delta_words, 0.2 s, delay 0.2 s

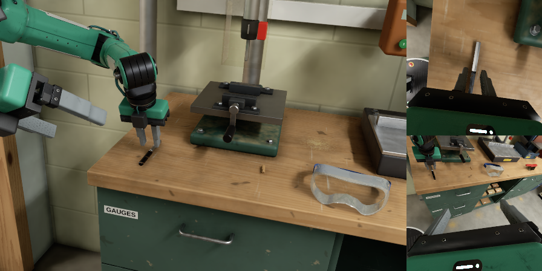R -174 230 523, 65 54 53, 76 -43 -49, 110. L -109 447 932, 11 96 27, 97 -4 -24, 27. Camera 484, 3 41 91, 100 -6 0

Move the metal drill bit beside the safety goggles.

R right 0 tipaway 0 L right 1 down 9
